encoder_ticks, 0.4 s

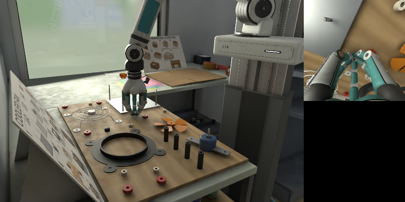R joints 37 51 108 1 21 -87, 450 -289 855, 1 0 -100, 65 76 0, 10, tips 0 -13 146, 13 -4 147, 8 10 147, -8 10 146, -12 -5 147. Torso joints 809. Base. Camera 1072 445 1243, -66 -67 -33, -71 70 1
2467,2625,3274,2057,2289,1054,10,0,-13,146,13,-4,147,8,10,147,-8,10,146,-12,-5,147,809,0,0,2048

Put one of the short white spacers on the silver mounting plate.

2508,2524,3320,2054,2349,1075,0,0,-5,141,0,0,139,1,0,139,-1,1,139,1,1,139,809,0,0,2048
